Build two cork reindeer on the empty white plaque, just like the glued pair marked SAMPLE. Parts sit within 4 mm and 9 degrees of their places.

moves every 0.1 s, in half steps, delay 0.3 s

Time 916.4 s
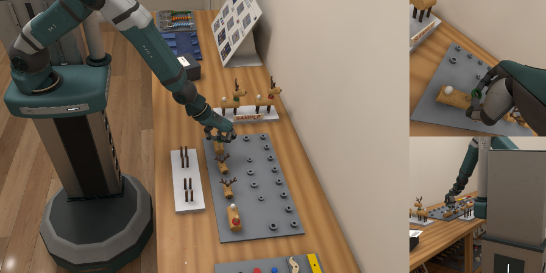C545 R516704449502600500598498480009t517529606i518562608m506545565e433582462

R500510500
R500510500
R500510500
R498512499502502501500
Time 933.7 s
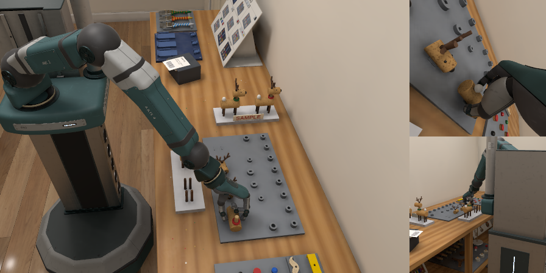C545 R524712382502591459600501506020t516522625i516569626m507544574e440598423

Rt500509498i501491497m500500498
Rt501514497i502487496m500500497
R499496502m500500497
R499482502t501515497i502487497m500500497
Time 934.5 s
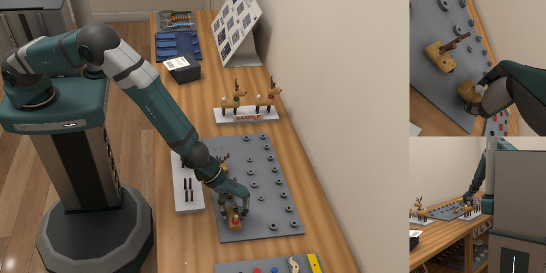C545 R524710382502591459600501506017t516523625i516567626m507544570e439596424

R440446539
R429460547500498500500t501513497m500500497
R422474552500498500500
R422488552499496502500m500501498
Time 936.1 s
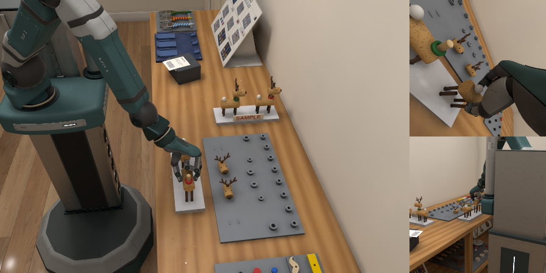C545 R490695405504591460599500510018t515523624i515567625m507545563e419569436

R500510500
R498512499498498499500
R498512499
R500512500
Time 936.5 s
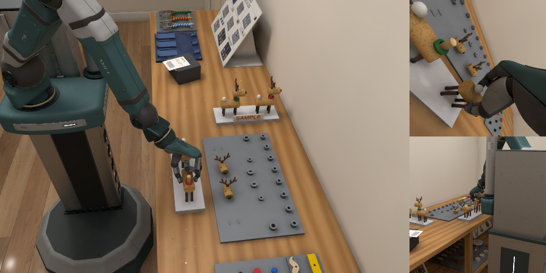C545 R490697405504591459599501512018t515523624i515567625m507545563e421570435

R500510500
R499510502
R500512500
R500510500
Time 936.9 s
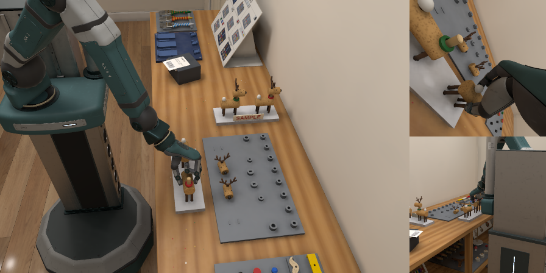C545 R490700404505591458599500512018t515523624i515567625m507545563e423572435

hold
hold
hold
R500500500t501510498i502490498m500500499
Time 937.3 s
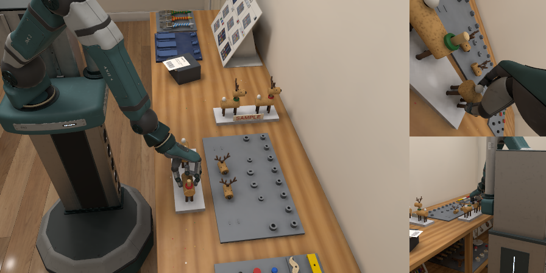C545 R491702404505591458599500512017t515523624i515567625m507545563e424573434

R500498500t500503499i500496499m500500499
R500496500t500499500i500501500m500500501
R500492500t500497500i500503500m500500501
R500482500t500495500i500505500
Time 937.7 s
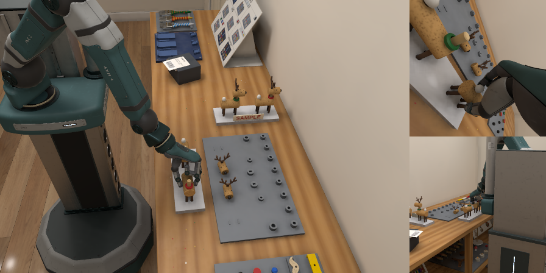C545 R490702405505591458599500512018t515523624i515567626m507545563e424573434

R499470502t500492500i500510500m500499505
R500454507t500496500i500507500m500499507
R506442517503500499500t500499500m499499507
R516446544510500499500m499500505
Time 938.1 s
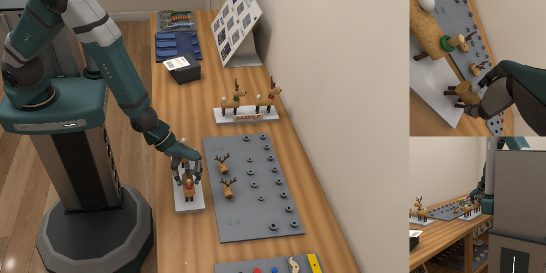C545 R490697405505591458599500513028t515516624i515575626m507544566e421571435

R526460571514500499500m500500504
R533476586518500501500
R536486593518500501500
R535492594519500499500
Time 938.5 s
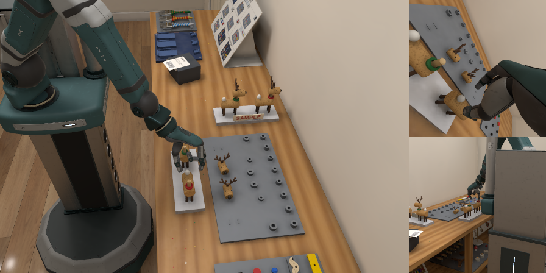C545 R494687416506593465599499513029t515516624i515577626m506543573e415565441

R535494594518500501500
R536498597520502502500
R536502597520502502500
R534506596517502503500
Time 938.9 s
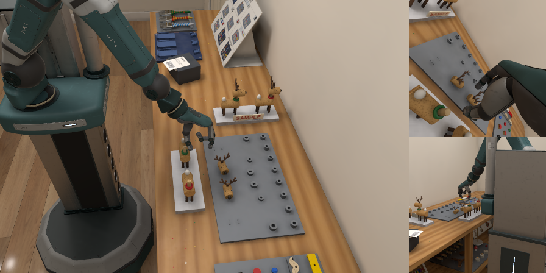C545 R501685433505597476599498513029t515517624i515577626m507543574e416565448

R534508596517502503500
R532514592517502503500
R530520584514504504500
R524526567512502503500
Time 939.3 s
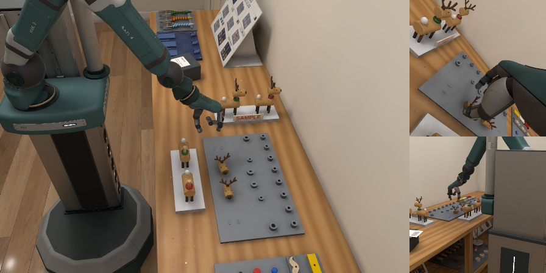C545 R508686453503599489599499511029t515517624i515577626m507543574e421567454

R518530549508502502500
R509522528
hold
R498500503
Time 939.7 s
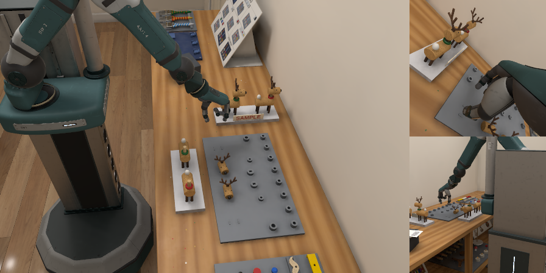C545 R513692467500600497600501509029t515517624i515577626m507543574e427572459

hold
hold
hold
B503500500
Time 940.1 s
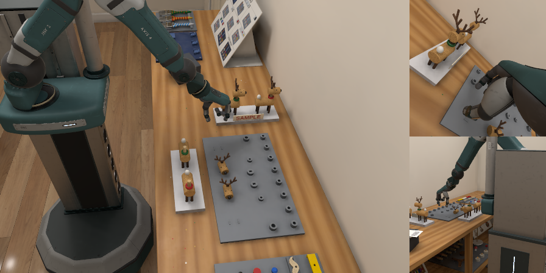C545 R514693468500600498600500509029t515517624i515577626m507543574e428573460

B512500500
B525500500
B538500499
B548500499
B557500499
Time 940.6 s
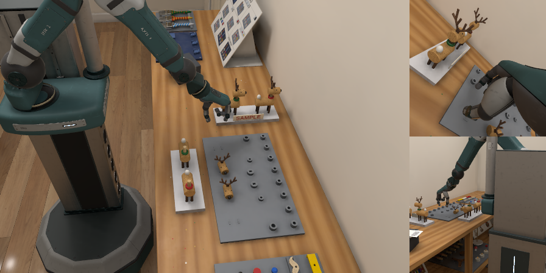C545 R514693466500600498600500509029t515517624i515577626m507543574e429573455

B562500500
B565500500
B564500499
B561500499
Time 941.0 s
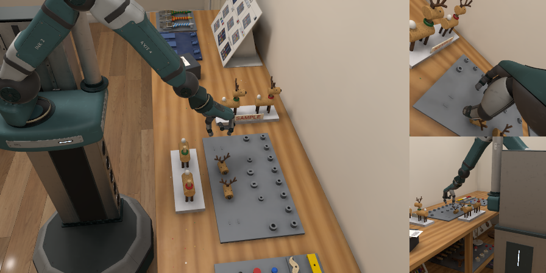C545 R517693440500600498600500509029t515517624i515577626m507543574e431573432

B555500499
R499500502500500500500 B546500500
B535500500
B523500500
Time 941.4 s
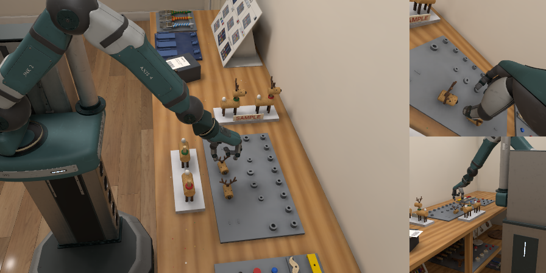C545 R520693417500600498600500509029t515517624i515577626m507543574e435573406

hold
hold
hold
hold
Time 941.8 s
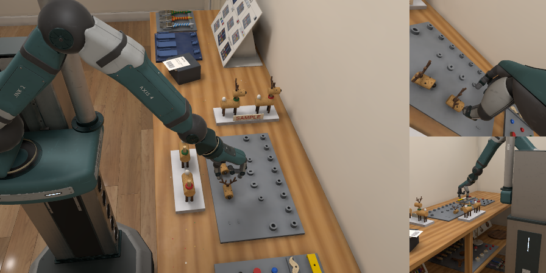C545 R521693404500600498600500509029t515517624i515577626m507543574e436573395

hold
hold
hold
R500516500t500503500i500496500
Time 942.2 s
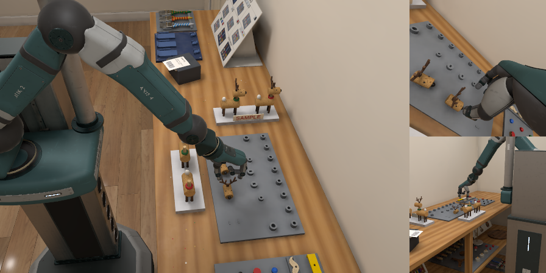C545 R521693404500600498600500509029t515517624i515577626m507543574e436573396

R501536498t501507499i501492499m500500498
R501552498t500503500i500497500m499500500
R501560498501502498500t500499500i500502500
R501558498m500500501
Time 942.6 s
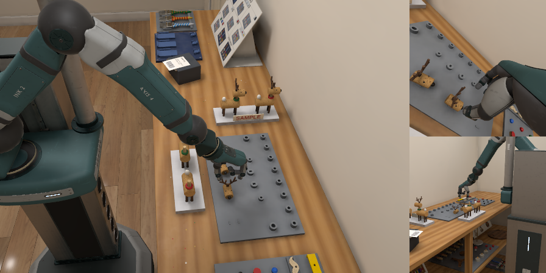C545 R521695404500600498600500509027t515518624i515575626m507543574e438575396

R501552498i500502500m500500501
R500540500
R497530501
R500516500
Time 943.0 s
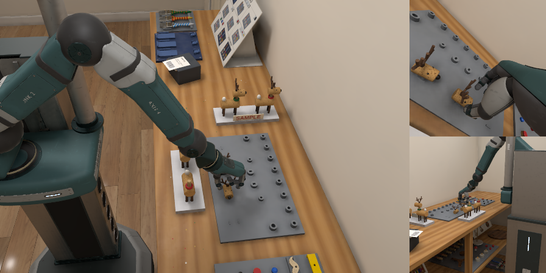C545 R522707404500600498600500508026t515519624i515575626m506543574e445582396

R500506500
hold
hold
Rt500505500i500495500
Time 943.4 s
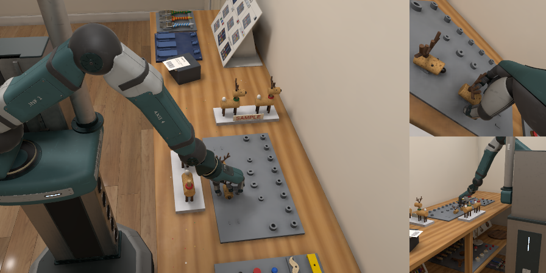C545 R522713404500600498600500508026t515518624i515575626m506543574e447585396

R500498500
Rt500505500i500494500
Rt500504500i500494500
Rt500504500i500494500
Rt500504500i500494500
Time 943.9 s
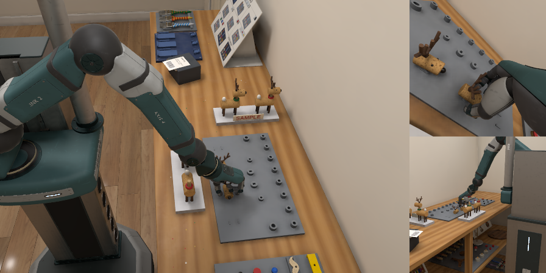C545 R522713404500600498600500508019t515523624i515571626m506543574e447585396

Rt500504500i500494500
Rt500501500i500498499
Rt500505499i501493498m500500499
Rt501510497i502489496m500500497
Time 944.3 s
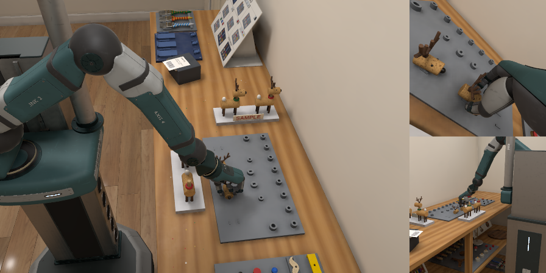C545 R522713404500600498600500508014t515526624i515565626m506543574e447585396

Rt501514496i502487496
Rm500500497
R498488499m500500497
R498470499m500500497
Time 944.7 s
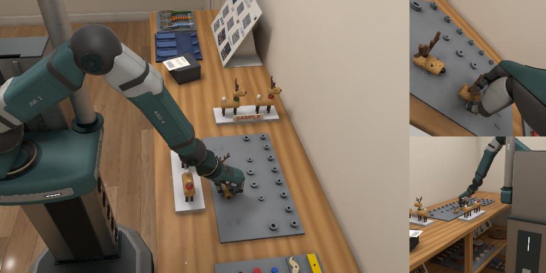C545 R522713404500600498600500508012t515526624i516563625m506543573e447585396

R494450499m500500497
R484432495
R468422491497500501500m500500497
R449420484497498501500
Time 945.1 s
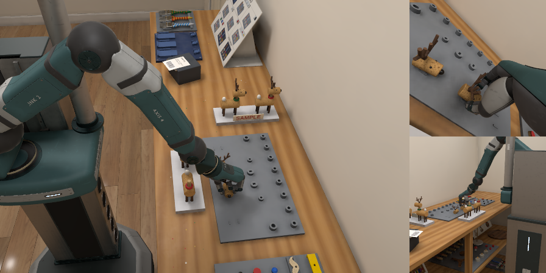C545 R522709404500600498600500508012t515527624i516563625m506544569e443581396

R431426479496498500500m500500497
R419440476
R417456475496500500500m500501498
R424470475
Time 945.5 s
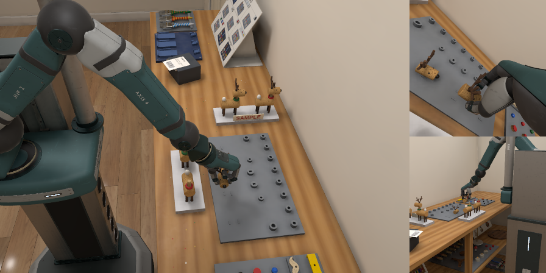C545 R514692401501600497600499508012t515527624i516563625m506544566e429568394

R438482480497500501500
R452490484497500501500
R469494489
R485498494
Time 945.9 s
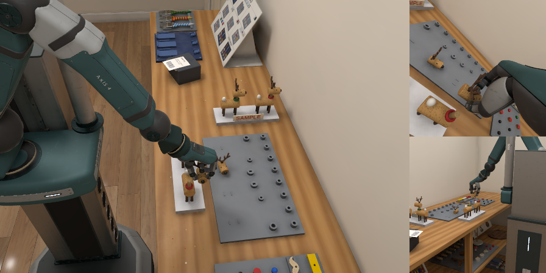C545 R497684396502600494600498509012t515527624i516563625m506545564e415559393

hold
hold
hold
hold
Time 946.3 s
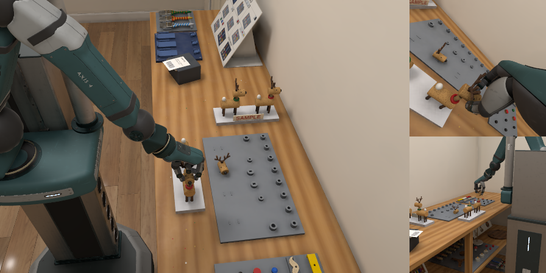C545 R492683394502600493600499508012t515527624i516563625m506545564e412558392

hold
R502504501497496501500
R501508503496494502500
R502512504496492502500
R502512501496494502500
R500510500
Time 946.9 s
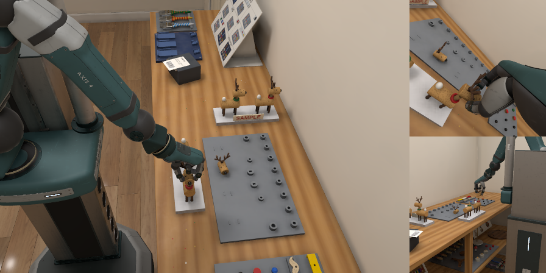C545 R492684395501600492599500511012t515527624i516563625m506545564e413558392

R499510502498496499500
R500510504496492500500
R501508505493488500500
R501506505491486499500
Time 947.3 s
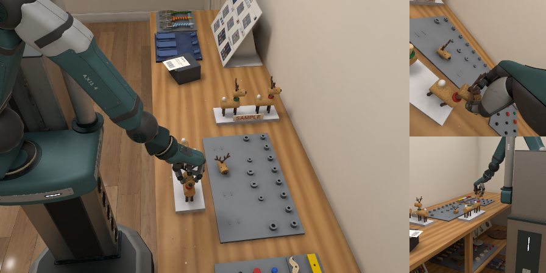C545 R492686395501599490599501514012t515527624i516563625m506545564e415559392

R500506504493490500500
R500506504497494501500
R501506503
hold
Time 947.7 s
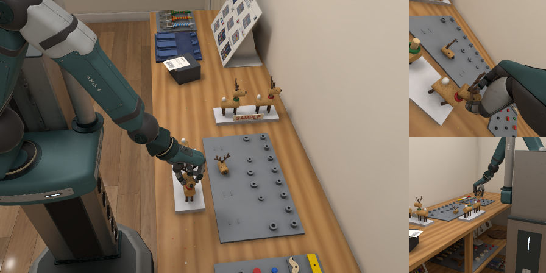C545 R492688396502599484597502523012t515527624i516563625m506545564e417560393

hold
hold
R498500496504506498500
R497500494508512498500
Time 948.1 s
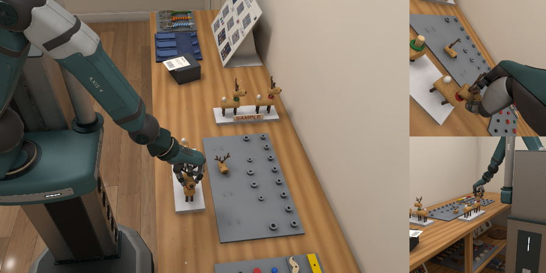C545 R492688396502599484597502523012t515527624i516563625m506545564e418561393

R497502494510514499500
R499502495509514501500
hold
hold
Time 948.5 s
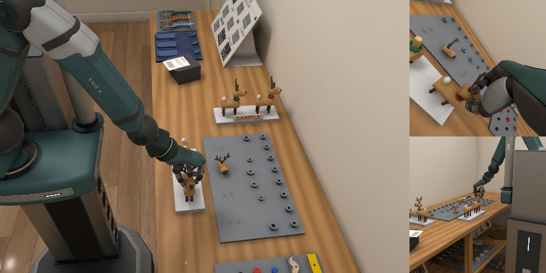C545 R492688395502599487598501518012t515527624i516563625m506545564e417561393

hold
hold
hold
R499500497
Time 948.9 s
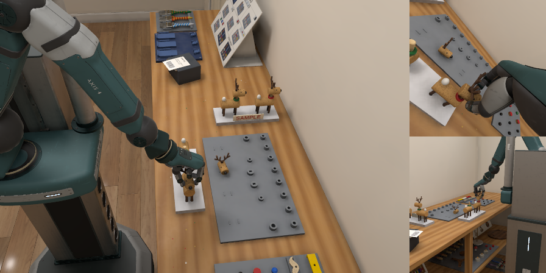C545 R492689395501600490599500513012t515527624i516563625m506545564e418561392

hold
hold
R500500500
hold
Rt502510498i501491498m500500499
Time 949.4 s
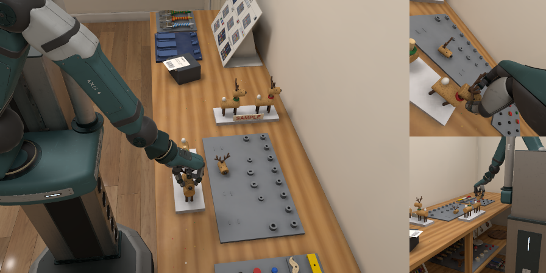C545 R492689395501600490599500513012t515527624i516563625m506545564e418561392

Rt500503499i500497499m500500499
Rt500499500i500501500m500500501
Rt499497500i500503500m500500501
Rt500495500i501505500
Rt500491500i500510500m500500502
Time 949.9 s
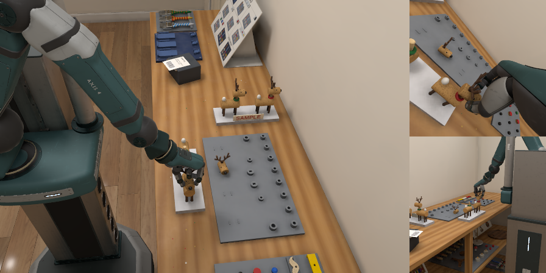C545 R492689395501600490599500513013t516526624i516564625m506545563e418561392

Rt500494500m500499507
Ri499505500m500498508
R500500500m500499507
Rm500500504
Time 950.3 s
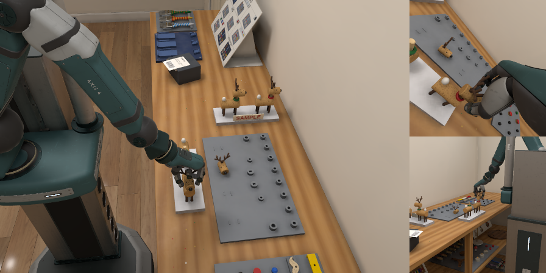C545 R492689395501600490599500513024t515520624i516572625m506544565e418561392

hold
hold
R501496498
R500482493500502500500
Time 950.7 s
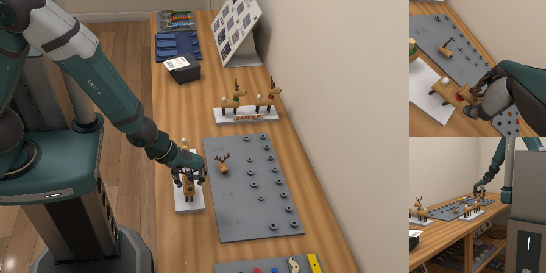C545 R492689395501600490599500513026t515518624i515575625m506543574e418561392

R502462485500504500500m500500501
R501442478500506500500
R508430479500506500500
R522426506502502501500
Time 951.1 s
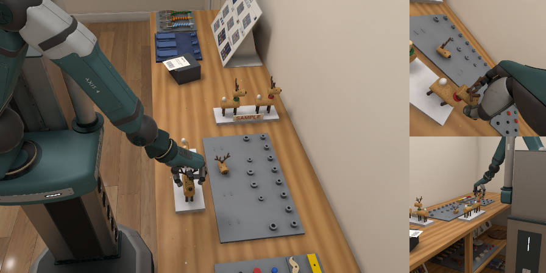C545 R492683393501600490599500511026t515518624i515575625m506543574e414559392

R539430541504494500500
R552454570504490500500
R559482585504488500500
R562510589506488501500
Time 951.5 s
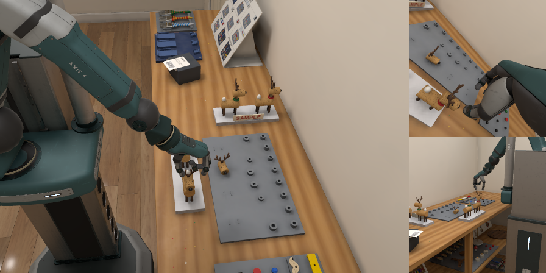C545 R497670395501600492599500511026t515518624i515575625m506543574e405555392

R558532587506490501500
R552554581505492499500
R546572573505494499500
R536588558505496499500
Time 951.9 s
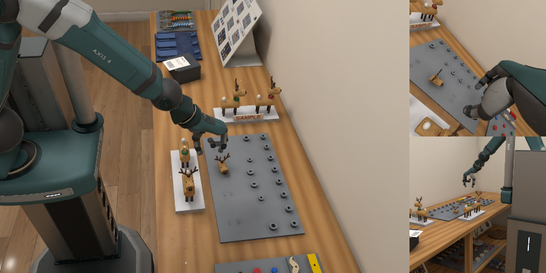C545 R509670412500600495598501519026t515518624i515575625m506543574e415560397

R528596544503496499500
R517592531
R510582519
R504568509501500498500
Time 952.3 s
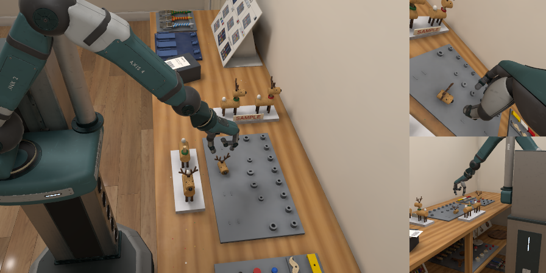C545 R518690425500600498597501523026t515518624i515575625m506543574e431570403

R501552505501500498500
R499528502
hold
R498500499
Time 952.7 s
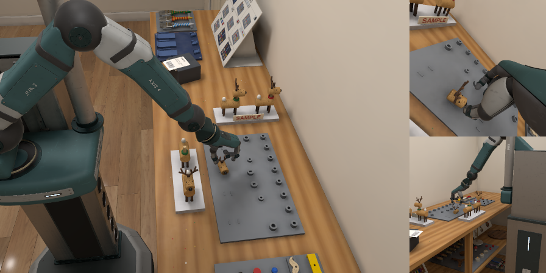C545 R519702427500600499597500523026t515518624i515575625m506543574e440579406

hold
R500504500
R502522501
R503540502
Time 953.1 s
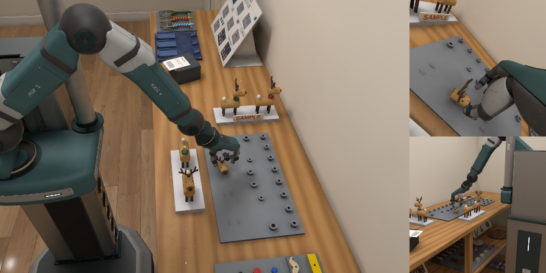C545 R519703427500600499597500523026t515518624i515575625m506543574e441580406

R502544501
R500536500
R498520499
hold
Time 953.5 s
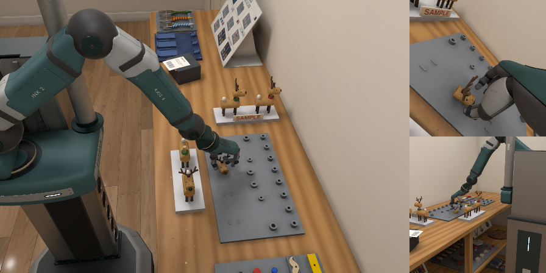C545 R520711427500600499597500523026t515518624i515575625m506543574e444584407

R500500500
hold
Rt500505500i500495500
hold
Ri500495500
R500498500t500504500i500495500
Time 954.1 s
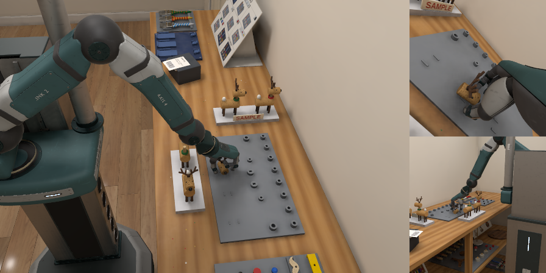C545 R519713427500600499597500523025t515519624i515574625m506543574e446586407

Ri500495500
Rt500503500i500495500
Rt500504500i500495500
Ri500495500
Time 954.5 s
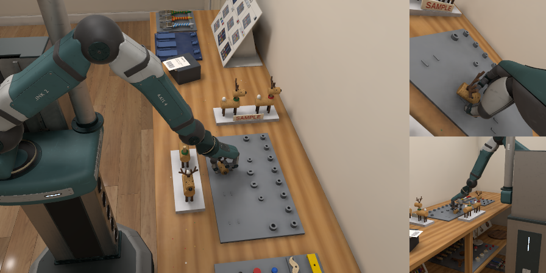C545 R520713427500600499597500523016t515524624i515568626m506543574e446586407

Rt499500500i500498499
Rt500505499i501494498m500500499
Rt501510498i502490497m500500497
Rt501514496i502488496
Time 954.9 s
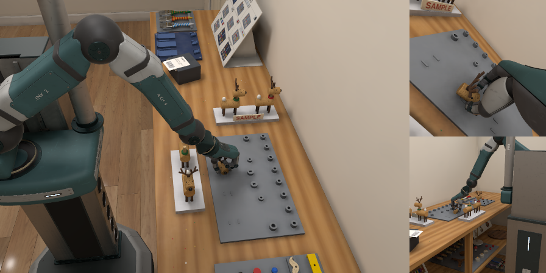C545 R520713427500600499597500523013t515526624i515565626m506543574e446586407

R500498500t501513497m500500497
R500482500t501513497i501487497m500500497
R498462499m500500497
R496442495m500500497
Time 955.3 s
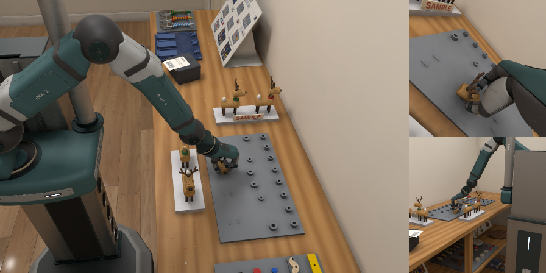C545 R520713427500600499597500523012t515527624i516563625m506543572e446586407

R492428493
R487414486i502487496m500500497
R479408476498502499500
R472408465498504499500
